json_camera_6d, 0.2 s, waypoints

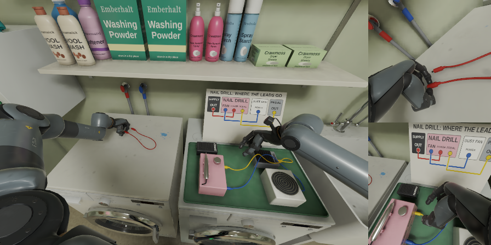R 251 113 575, -55 74 39, 19 -34 92, 16, tips 17 24 124, 26 69 125, 6 44 75, -13 41 67. L -375 61 880, 1 72 69, -16 68 -71, 2, tips 17 -32 108, 25 -55 109, 6 -44 75, -13 -40 67. Base. Camera 627, 0 -75 -66
{"right": {"position": [0.251, 0.113, 0.575], "rotation": [-0.814, -0.580, -0.044, 0.195, -0.342, 0.919], "gripper": 0.016, "thumb": [0.017, 0.024, 0.124], "index": [0.026, 0.069, 0.125], "middle": [0.006, 0.044, 0.075], "ring": [-0.013, 0.041, 0.067]}, "left": {"position": [-0.375, 0.061, 0.880], "rotation": [0.987, 0.107, -0.124, -0.163, 0.682, -0.713], "gripper": 0.002, "thumb": [0.017, -0.032, 0.108], "index": [0.025, -0.055, 0.109], "middle": [0.006, -0.044, 0.075], "ring": [-0.013, -0.040, 0.067]}, "base": [0.000, 0.000, 0.000]}

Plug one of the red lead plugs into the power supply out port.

{"right": {"position": [0.251, 0.113, 0.575], "rotation": [-0.814, -0.580, -0.043, 0.195, -0.342, 0.919], "gripper": 0.016, "thumb": [0.017, 0.023, 0.123], "index": [0.026, 0.069, 0.125], "middle": [0.006, 0.044, 0.074], "ring": [-0.013, 0.040, 0.066]}, "left": {"position": [-0.375, 0.062, 0.881], "rotation": [0.987, 0.107, -0.124, -0.164, 0.682, -0.713], "gripper": 0.000, "thumb": [0.018, -0.036, 0.105], "index": [0.025, -0.050, 0.105], "middle": [0.006, -0.044, 0.072], "ring": [-0.013, -0.040, 0.064]}, "base": [0.000, 0.000, 0.000]}
